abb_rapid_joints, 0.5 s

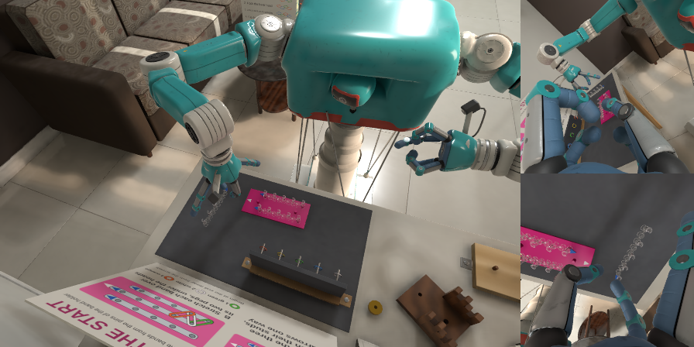R joints 83 62 -57 96 -86 102 -6, 500 -265 86, -1 0 -100, -52 -86 0, 17, tips 0 -15 123, 96 0 109, 0 15 123, -96 0 108. L joints 58 74 -46 125 -25 37 -154, 368 91 181, -11 -98 -16, -99 10 6, 6, tips 0 0 123, 19 0 91, 0 -19 91, -19 0 91. Torso joints 292. Base. Camera 831 -58 649, -56 -21 -80, -27 96 -6
T_ROB_R: MoveAbsJ [83.0,61.5,-56.7,96.3,-85.6,101.5,-5.7], vmax, fine, tool0;
T_ROB_R: g_MoveTo 16.9;
T_ROB_R: Set_thumb [0.0,-15.2,123.4];
T_ROB_R: Set_index [95.8,0.0,108.7];
T_ROB_R: Set_middle [0.0,15.1,122.9];
T_ROB_R: Set_ring [-96.2,0.0,108.4];
T_ROB_L: MoveAbsJ [58.4,73.6,-45.5,124.8,-25.3,36.7,-154.2], vmax, fine, tool0;
T_ROB_L: g_MoveTo 5.6;
T_ROB_L: Set_thumb [0.0,-0.4,122.9];
T_ROB_L: Set_index [19.1,0.0,90.5];
T_ROB_L: Set_middle [0.0,-19.4,91.3];
T_ROB_L: Set_ring [-19.1,0.0,90.5];
Set_torso [291.7];
Set_base [0.0,0.0,0.0];

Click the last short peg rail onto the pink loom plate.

T_ROB_R: MoveAbsJ [78.1,63.6,-57.4,92.0,-88.8,98.2,-36.4], vmax, fine, tool0;
T_ROB_R: g_MoveTo 17.3;
T_ROB_R: Set_thumb [0.0,-16.0,123.5];
T_ROB_R: Set_index [95.6,0.0,109.1];
T_ROB_R: Set_middle [0.0,15.7,123.2];
T_ROB_R: Set_ring [-96.5,0.0,108.1];
T_ROB_L: g_MoveTo 5.9;
T_ROB_L: Set_thumb [0.0,-0.2,123.1];
T_ROB_L: Set_index [19.2,0.0,90.4];
T_ROB_L: Set_middle [0.0,-19.5,91.2];
T_ROB_L: Set_ring [-19.2,0.0,90.4];
Set_base [0.1,0.0,0.0];
